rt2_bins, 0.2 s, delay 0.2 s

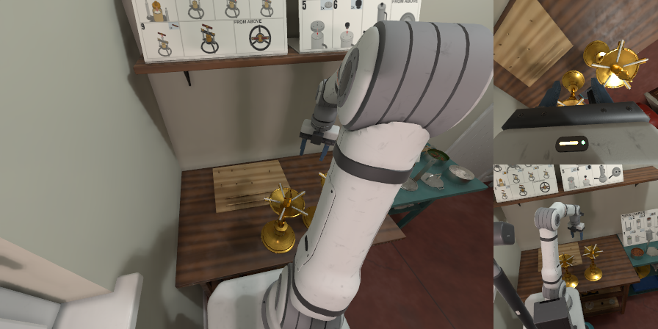R 464 -194 361, 0 0 -100, -59 -81 0, 60. Base. Camera 3 134 823, 69 -14 -71, -19 -98 0

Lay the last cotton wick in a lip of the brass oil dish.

1 128 128 128 128 128 128 117 128 128 128
